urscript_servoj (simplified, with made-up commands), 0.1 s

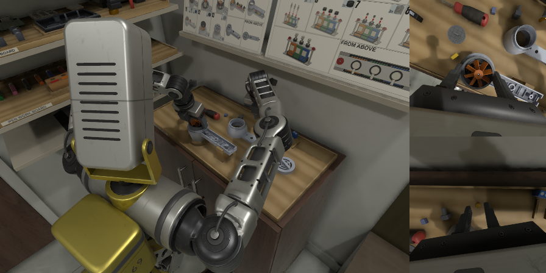R joints 100 0 -107 39 -80 75 -142, 642 -49 62, 26 0 -96, 0 -100 0, 29. L joints 128 37 -117 116 95 -69 75, 443 131 108, 35 0 -94, 0 -100 0, 69. Torso joints 268. Base. Camera -109 -347 683, 58 47 -67, 56 -82 -9
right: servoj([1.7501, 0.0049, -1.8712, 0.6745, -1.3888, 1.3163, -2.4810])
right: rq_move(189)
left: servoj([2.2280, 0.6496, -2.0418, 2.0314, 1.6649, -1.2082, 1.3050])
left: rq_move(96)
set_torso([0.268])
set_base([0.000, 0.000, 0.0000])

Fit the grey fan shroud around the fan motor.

right: servoj([1.7496, 0.0043, -1.8711, 0.6730, -1.3887, 1.3166, -2.4819])
left: servoj([2.2249, 0.6505, -2.0431, 2.0295, 1.6618, -1.2067, 1.3032])
left: rq_move(71)
set_base([0.000, 0.000, 0.0001])
